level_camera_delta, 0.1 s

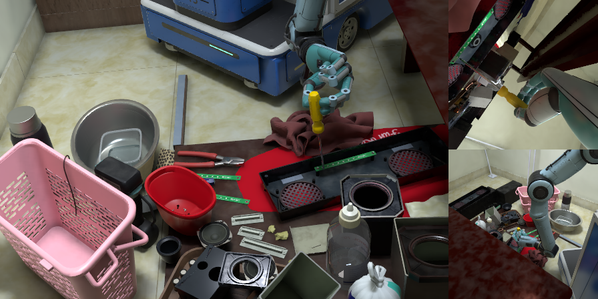R 119 778 1038, -47 -1 -88, 88 -1 -47, 17, tips 19 38 148, 27 74 150, 7 72 148, -12 51 66, -26 49 61. Camera 1002, -6 65 76, 100 10 0

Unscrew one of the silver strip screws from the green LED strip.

R505498500500525499485t501531488i498482494m499486493r500500500l501499501
